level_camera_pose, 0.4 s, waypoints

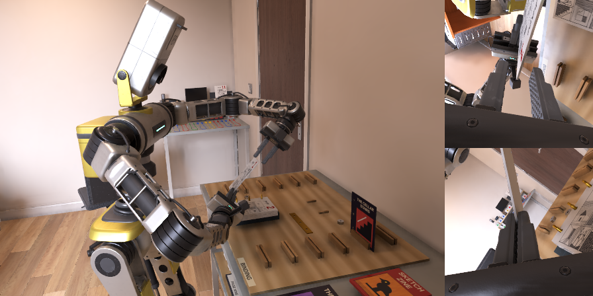R 11 457 1037, 26 -16 95, 73 68 -8, 1. L 115 346 1071, -64 66 -39, 74 67 -8, 26. Base. Camera 604, -1 27 96, 100 5 0
R503614509526484595573568492001 L529586518436566461574567492026 B500500500

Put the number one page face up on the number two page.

R504616510528493596554584490000 L531589527442573465580560493026
